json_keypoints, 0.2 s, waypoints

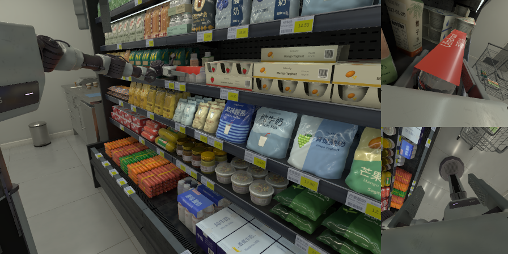R 372 65 1001, 0 0 -100, 0 -100 0, 104. L 508 695 813, 89 -44 -13, -44 -90 0, 70. Camera 715 -546 929, -16 94 -31, 99 16 -4
{"right": {"points": [372.3, 65.3, 1121.3, 371.9, 127.0, 1001.2, 371.9, 3.0, 1001.4]}, "left": {"points": [400.9, 747.2, 828.3, 488.0, 654.6, 812.7, 527.5, 735.2, 812.7]}}

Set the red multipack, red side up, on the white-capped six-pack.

{"right": {"points": [372.0, 64.6, 1121.4, 371.7, 126.5, 1001.4, 371.8, 2.5, 1001.4]}, "left": {"points": [400.7, 746.9, 828.5, 494.9, 668.8, 812.8, 520.2, 720.5, 813.0]}}
